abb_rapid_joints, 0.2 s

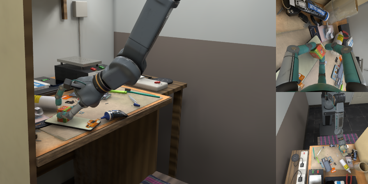R joints -6 67 84 -16 -32 81, 810 131 48, 77 28 -57, 56 -71 42, 32, tips 0 -27 146, 16 9 143, -23 13 146. Torso joints 517. Camera 166 614 341, 57 -76 -29, -79 -61 3
MoveAbsJ [-6.3,66.7,84.4,-15.8,-32.1,81.5], vmax, fine, tool0;
g_MoveTo 31.8;
Set_thumb [0.0,-27.1,145.7];
Set_index [15.7,9.0,143.4];
Set_middle [-23.1,13.2,145.9];
Set_torso [516.5];

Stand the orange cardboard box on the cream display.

MoveAbsJ [-6.3,66.7,84.4,-16.1,-32.0,81.7], vmax, fine, tool0;
g_MoveTo 16.7;
Set_thumb [0.0,-21.4,143.7];
Set_index [16.0,8.8,142.8];
Set_middle [-18.5,7.0,143.4];
